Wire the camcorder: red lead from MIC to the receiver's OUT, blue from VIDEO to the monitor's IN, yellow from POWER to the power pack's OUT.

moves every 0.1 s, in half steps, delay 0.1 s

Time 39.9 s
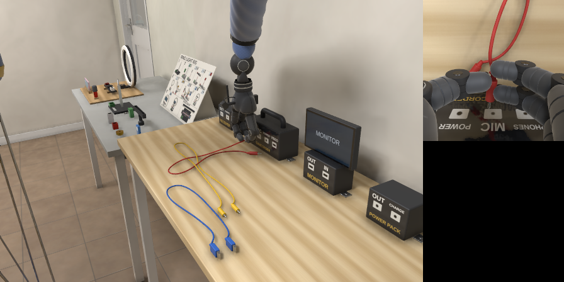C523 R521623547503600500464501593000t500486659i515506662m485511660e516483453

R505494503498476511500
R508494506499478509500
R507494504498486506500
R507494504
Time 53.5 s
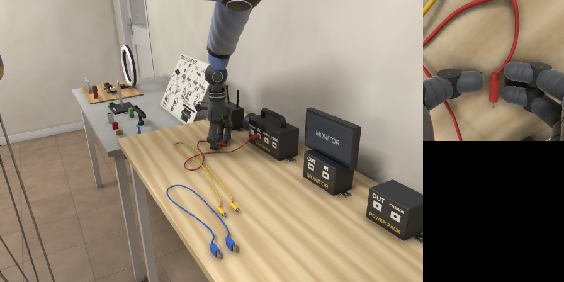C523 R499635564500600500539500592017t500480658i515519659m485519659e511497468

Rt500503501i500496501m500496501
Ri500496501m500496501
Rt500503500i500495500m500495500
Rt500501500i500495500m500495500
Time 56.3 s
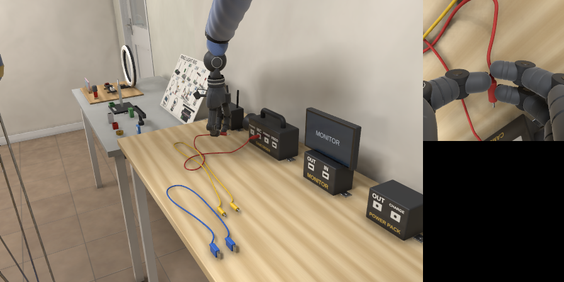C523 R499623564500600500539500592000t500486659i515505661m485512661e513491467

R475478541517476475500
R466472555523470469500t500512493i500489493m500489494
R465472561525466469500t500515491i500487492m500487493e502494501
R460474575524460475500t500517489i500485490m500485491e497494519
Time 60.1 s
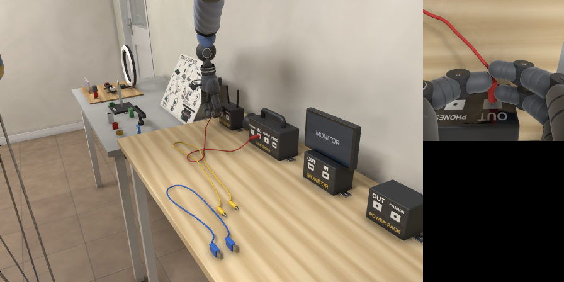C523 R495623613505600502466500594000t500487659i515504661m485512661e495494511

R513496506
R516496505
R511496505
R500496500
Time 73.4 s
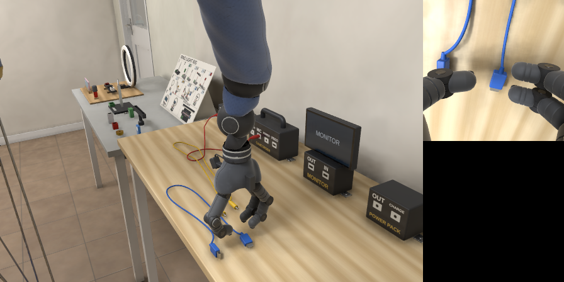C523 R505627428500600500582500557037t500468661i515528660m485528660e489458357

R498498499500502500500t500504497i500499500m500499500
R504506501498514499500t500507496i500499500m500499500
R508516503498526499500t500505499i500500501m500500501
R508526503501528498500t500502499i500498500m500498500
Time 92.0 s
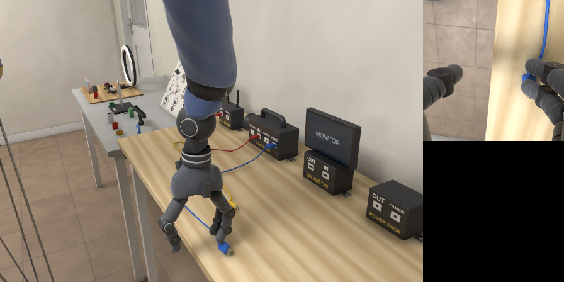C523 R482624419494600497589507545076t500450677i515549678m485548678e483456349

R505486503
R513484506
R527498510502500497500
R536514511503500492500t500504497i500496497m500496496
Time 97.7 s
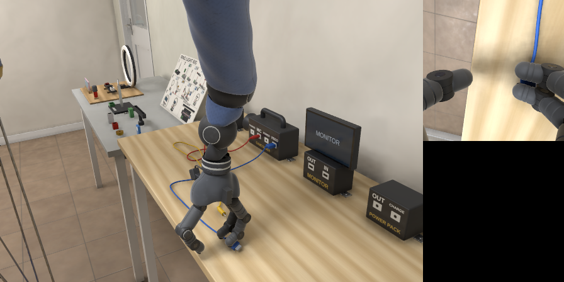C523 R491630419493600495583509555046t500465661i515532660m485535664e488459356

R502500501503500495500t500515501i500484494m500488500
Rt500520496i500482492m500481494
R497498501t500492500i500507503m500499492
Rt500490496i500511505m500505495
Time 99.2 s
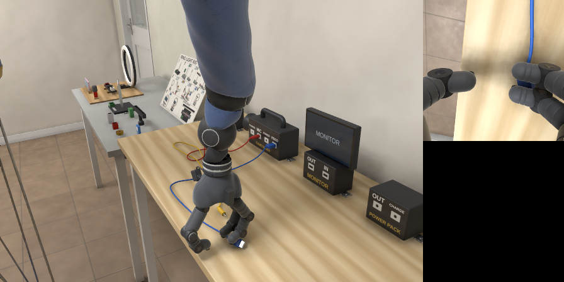C523 R494631422497600498583504556038t500469658i515529660m485530660e488459355

R522508514511500483500t500502500i500498500m500498500e494504491
R515510510508500488500t500504499i500497499m500496499
R509512508500500500500t500506498i500495499m500495499
R499512504493500510500
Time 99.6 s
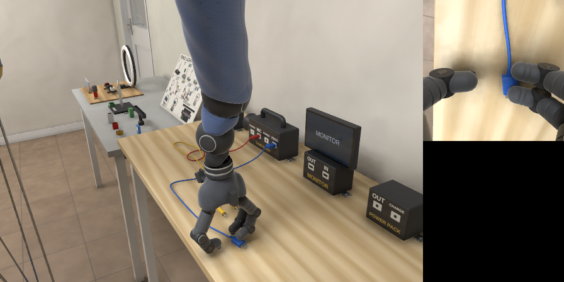C523 R499633425506600504583493556032t500472658i515527659m485526658e488460356

R498510503493500510500t500505499i500496499m500498501
R496510499496500507500t500502500
Rt500503499i500497499m500499503
Rt500503499i500497499m500499503
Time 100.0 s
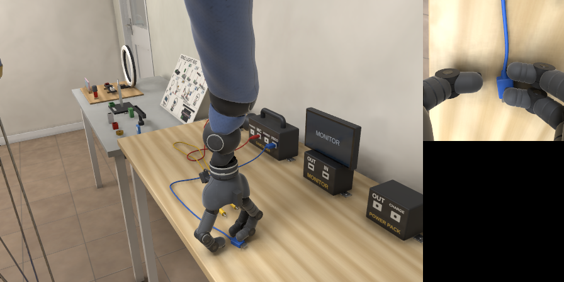C523 R499634426502600500583498556023t500477657i515523658m485521654e490461358

R493508496t500504499i500496499m500498503
Ri500497500
Rt500503500i500497500m500498504
Rm500498504
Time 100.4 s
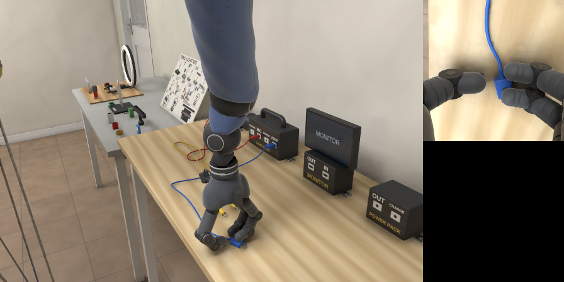C523 R499634426502600500583498556016t500481656i515519658m485520654e490461358

Rt500503500i500497500m500498504
Rt500501500i500498500
Rt500502500i500498500m500499504
Rm500500505
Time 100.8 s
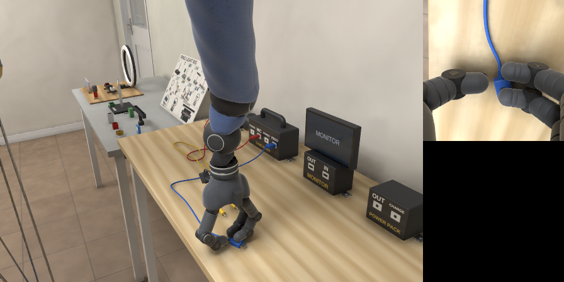C523 R499634426502600500583498556011t500483656i515517658m485516654e490461358

Rt500499501i500500501m500501505
hold
R493508496t500499501i500500501m500501505
Rt500501500i500499500m500500505
Ri500498500
Rt500502499m500499504
Rt500502499i500498499
Rt500503499i500497499m500499504
Rm500499504
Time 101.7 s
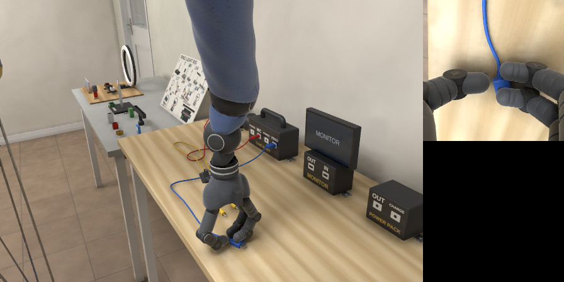C523 R499634426502600500583498556007t500485656i515516659m485513654e490461358

Rt500503499i500496499
Rt500503499i500496498m500500504
Ri500495499m500500505
Rt500502500
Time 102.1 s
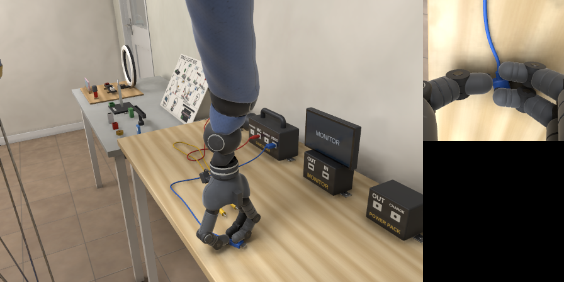C523 R499634426502600500583499556001t500488655i515514659m485510653e491461358

Rt500502500
Rt500503499i500495498m500500504
hold
R493502496t500503499i500494498
R493494496
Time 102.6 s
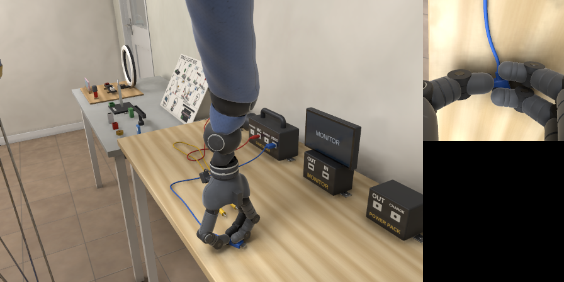C523 R499634426501600500583499556000t500489656i515514659m485507653e490461358

R495480497t500504499i500493497m500501504
R497466498m500500503
R496458499t500503499i500496499m500498501
R496458499t500502500m500497500
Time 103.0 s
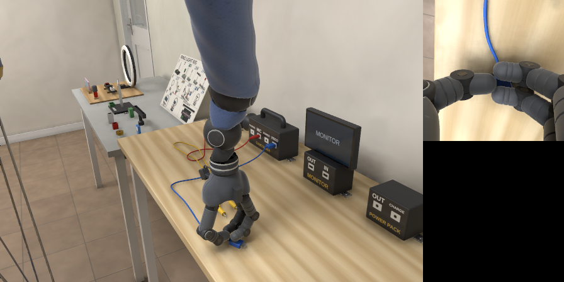C523 R499630425501600500583499556000t500492655i515508657m485508657e487459354

R497466501t500502500i500498500
R497478501t500503500i500497500m500497500
Rt500503499
R498496499t500503499i500497499m500497499
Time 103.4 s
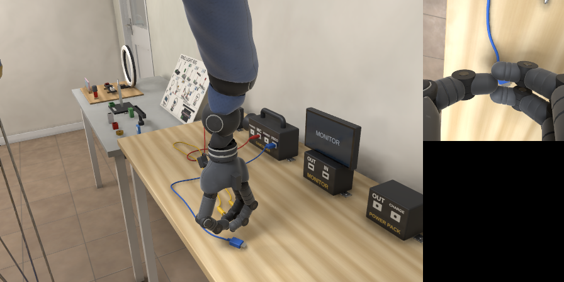C523 R499624425501600500583499556000t500494656i515507658m485507658e485457352

Rt500501500i500499500m500499500
Rt500499501i500501501m500501501
R497498501t500491502i500508501m500508501
Rt500483502i500516501m500516501
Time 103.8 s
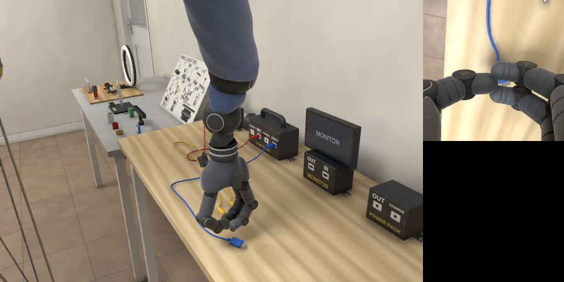C523 R499624425501600500583500556000t500493657i515507659m485507659e485457352

Rt500480503i500518501m500518501
hold
Rt500493500
Rt500498499
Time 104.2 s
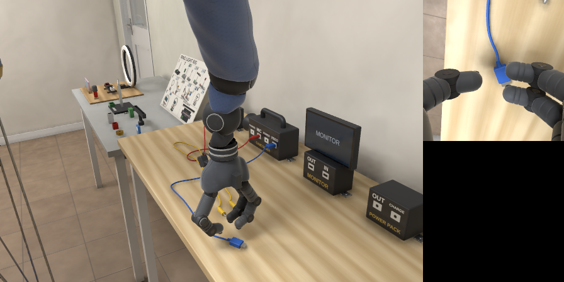C523 R499624425501600500583500556030t500473660i515525660m485525660e485457352

Ri500501500
hold
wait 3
R497508501
R498518499
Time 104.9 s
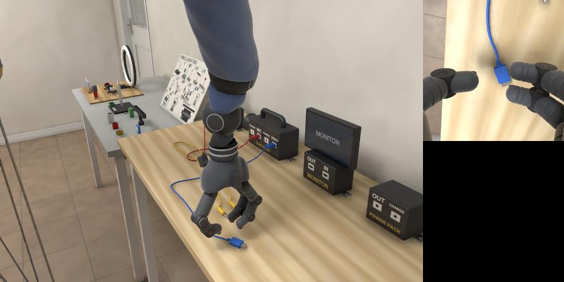C523 R499624425501600500583499556032t500472659i515526660m485526660e486457352

R498514499
hold
hold
hold
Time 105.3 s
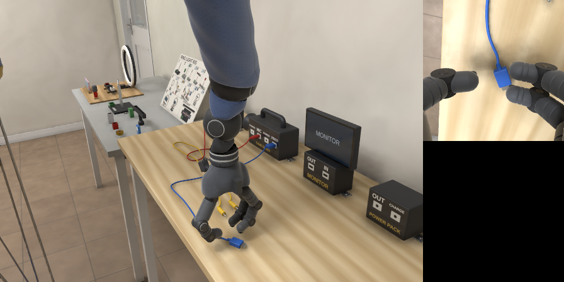C523 R499627425501600500583500556032t500472659i515526660m485526660e487458354

R499502502500488500500
R501506503501474503500
R503508502501470503500
R504506501500470500500
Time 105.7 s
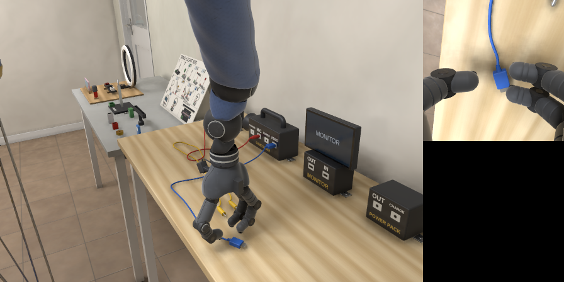C523 R499628426499600500576500565032t500472659i515526660m485526660e488458355

R503506502500470500500
R502508501500470500500
R502518501500476500500
R499526502500484500500
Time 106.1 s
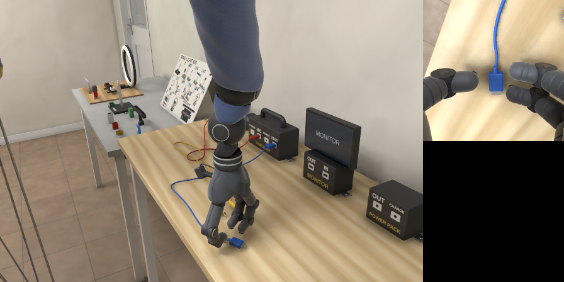C523 R500630426499600500559501580032t500472659i515526660m485526660e490459358

R499524502
R498516499501498498500
R498506499
hold
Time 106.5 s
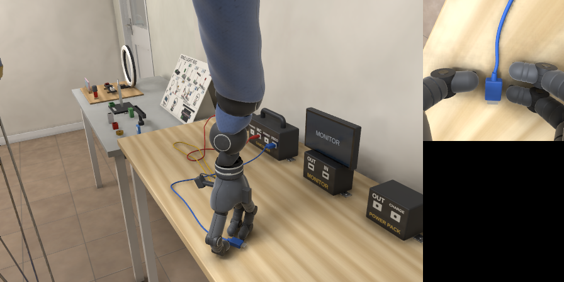C523 R501635427499600500555500583032t500472659i515526660m485526660e492461360

R497500498
Rt500505500i500496500m500496500
hold
Rt500505500i500495500m500496500
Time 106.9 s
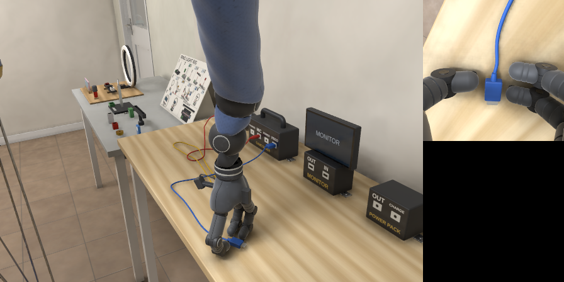C523 R501635427500600500555500583028t500474658i515525660m485524660e492461361

Ri500496501m500496501
Rt500502501i500496501m500496501
Rt500502500i500496500m500496500
Rt500503500i500495500m500495500
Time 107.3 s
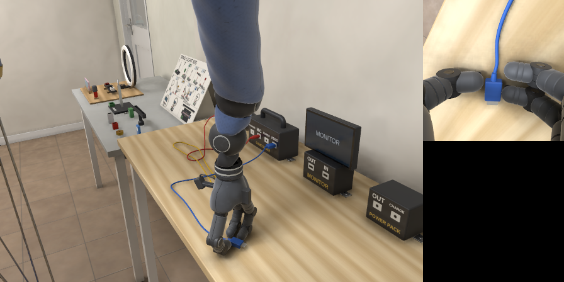C523 R501635427500600500555500583020t500478659i515520660m485520660e492461360

Rt500504500i500495500m500495500
Rt500499500i500495500m500500501
Ri500495500m500501500
Ri500495500
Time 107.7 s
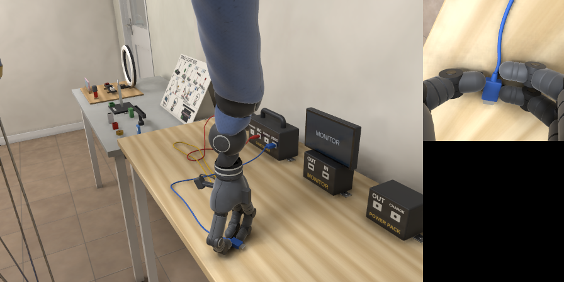C523 R501635426500600500555500583014t500479658i515514660m485517660e492461361

Ri500496500
Ri500496501
Ri500496501
Ri500495501
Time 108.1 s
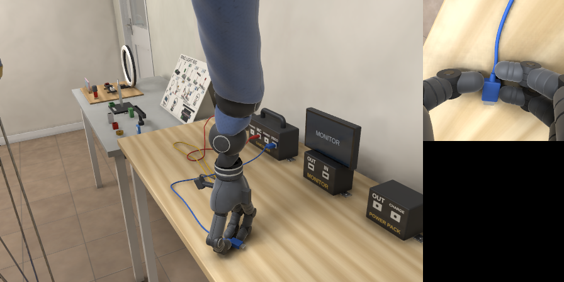C523 R501635427500600500555500583014t500478658i515510660m485518659e492461360

Ri500495500
Ri500495500
Rt500504499i500499499m500499500
Rt500507498i500497498m500497499
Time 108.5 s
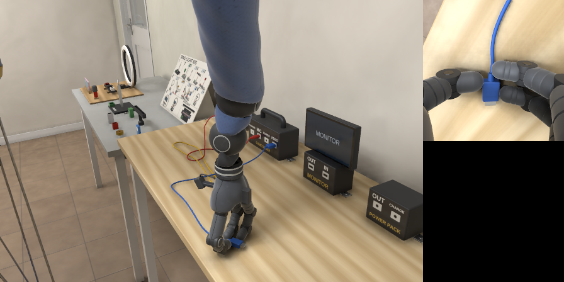C523 R501635427500600501555500583013t500477658i515507660m485518660e492461360

Rt500509497i500496497m500495498
Rt500508497i500495497m500494498
R497492498
R497484498t500507497i500494497
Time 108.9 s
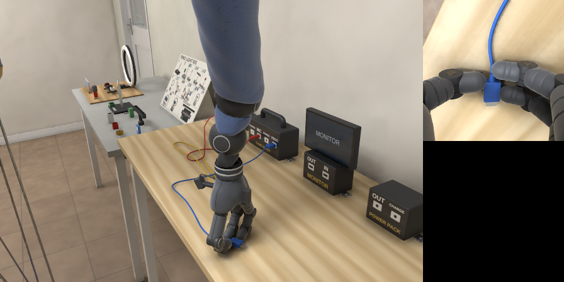C523 R501635427500600501555500583010t500480658i515507660m485518660e492461360

R496474499i500495497m500495498
R497464501t500505498i500495498m500496498e484492477
R497458501
R498460499
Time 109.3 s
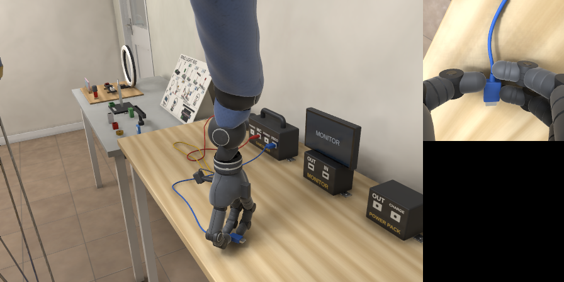C523 R501630426500600500555500583010t500480658i515508661m485518660e488458355

R497468501m500495498
R498476499
hold
Rt500506498
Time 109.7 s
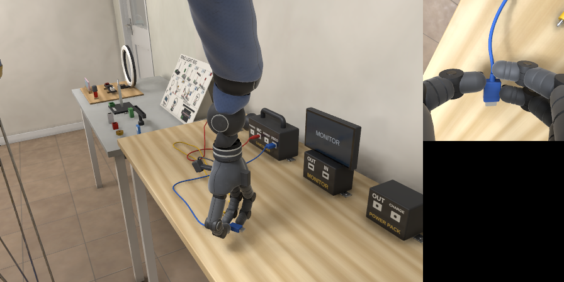C523 R501624426500600500555500583010t500480658i515508661m485518660e486456353

R497498501
hold
R501496503498498499500
R519492518495490489500
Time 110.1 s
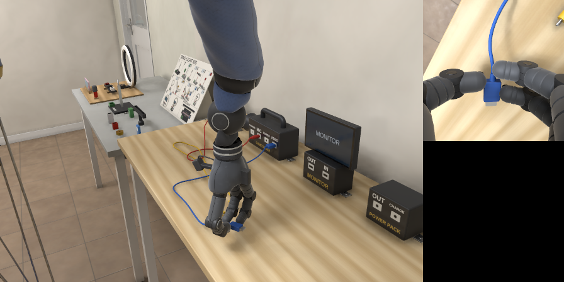C523 R501624426500600500555500583010t500480659i515508661m485518660e486457353

R541486536492482480500
R563482554489472469500i500494497
R578478563488464461500t500507497m500494498
R585476568490462457500i500493496
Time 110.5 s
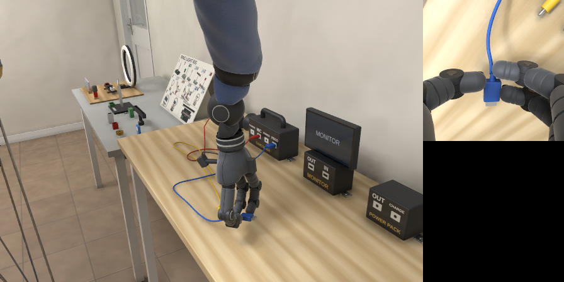C523 R512621435517599496541497591010t500480659i515508661m485518660e492460360

R586476569493462457500t500508496m500493497
R588480570500458464500
R584484569504452476500e500506500
R571490559508452498500
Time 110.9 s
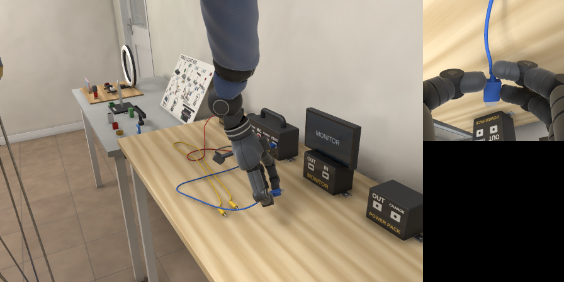C523 R531617450542591502511493599010t500481658i515508661m485518660e495463365

R557498552508452520500
R542504542504454534500
R535508538501456539500
R533510536497458541500
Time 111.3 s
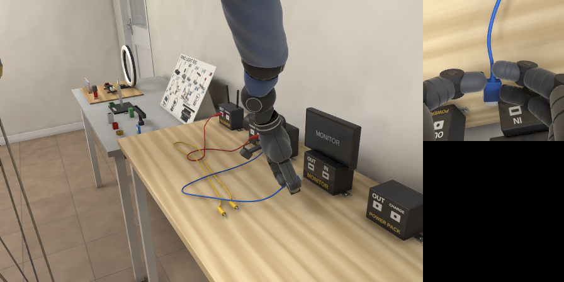C523 R542618461524596517478488597010t500481658i515508661m485518660e497464368

R537510539495462540500
R544514539495472530500
R552516534495484518500
R546514525
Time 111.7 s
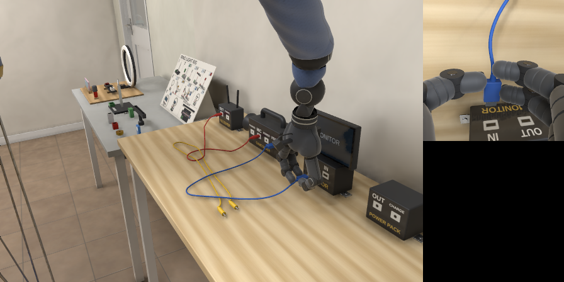C523 R550622469496599516459483589010t500481658i515508661m485518660e505471384

R532508516499498502500t500505498i500494497m500495498
R516502508t500506498
Rt500505498
hold
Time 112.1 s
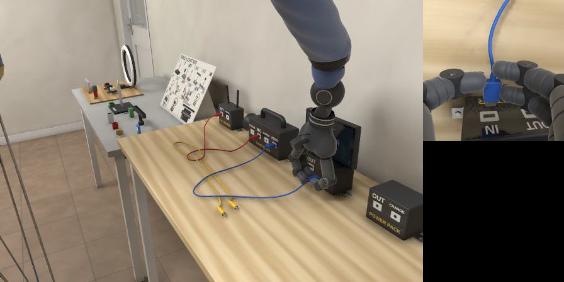C523 R557624472493599515457483589010t500480659i515508661m485518661e507473389

hold
R508498503501500498500
R517498507
R516496508501498498500
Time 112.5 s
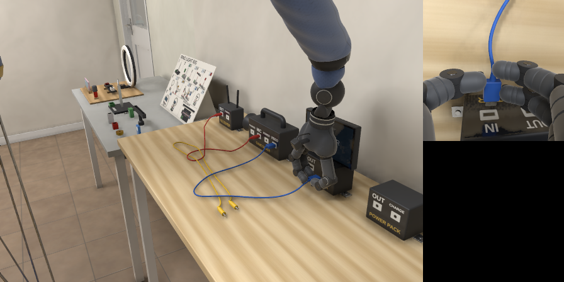C523 R558624473494599516457483589010t500480659i515508661m485518661e508473390

R511496505
R508496503
R505496503
R503496502t500506498m500494498
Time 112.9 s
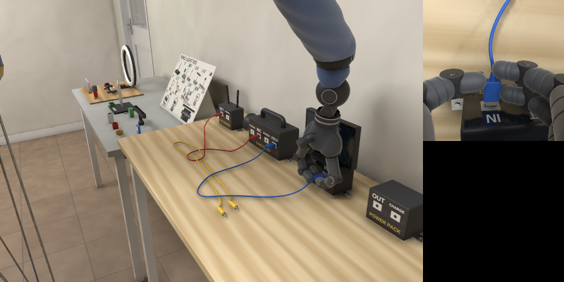C523 R561624474494599516456483588010t500480659i515508661m485518661e508474392

Rt500507497m500494497
R502496501i500493496m500493497
Rt500508496
Rt500510495i500491495m500491496
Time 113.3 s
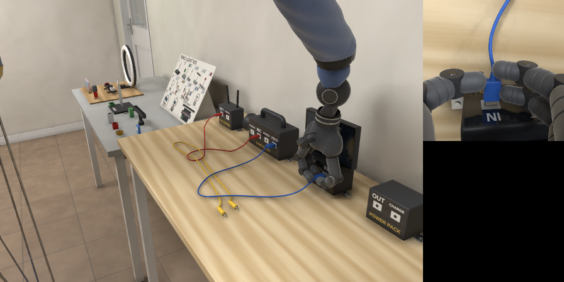C523 R561624474494599516456483588010t500481659i515508661m485518661e508474392

R505496503t500517490i500485491m500485492
R511496505t500523485i500480487m500480489
R516496508t500523485m500480489
R516494508i500480487
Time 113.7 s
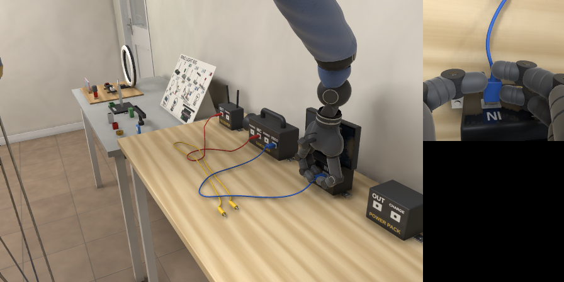C523 R562624474494599516456483588007t500482658i515506660m485518660e508475393

R510494507m500479489
R501496503
R499496502
R496496499
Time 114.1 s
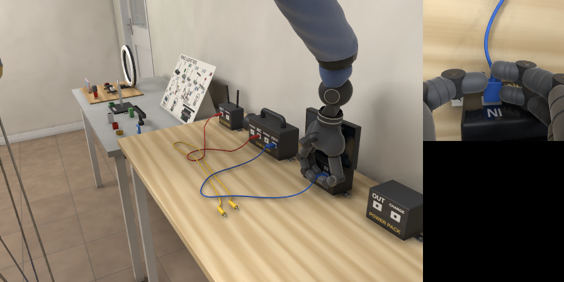C523 R563624474494599516456483588007t500482658i515506660m485518661e508475393

hold
hold
Rt500516490i500490492m500486492
R499496502t500503498i500506498m500498497
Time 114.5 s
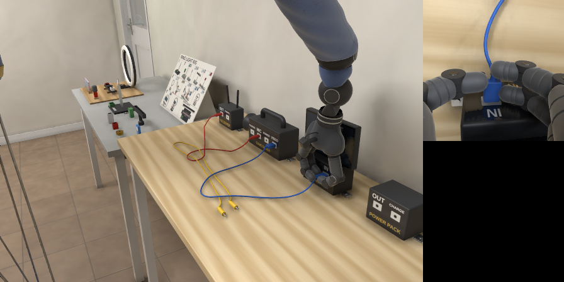C523 R562624474494599516456483588007t500482658i515506660m485517661e508474392

Rt500493500i500516499m500506499
Rt500491500i500518500m500507499
Rt500491501i500516501m500506500
Rt500496501i500507501
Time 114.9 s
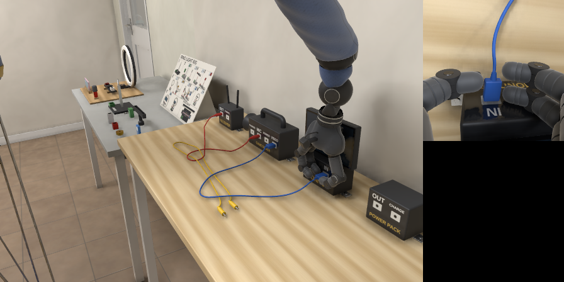C523 R563624475494599516456483588027t500474658i515523660m485524660e508475393

Ri500501500m500501500
Rt500501500i500499500
Rm500499500
R497494498
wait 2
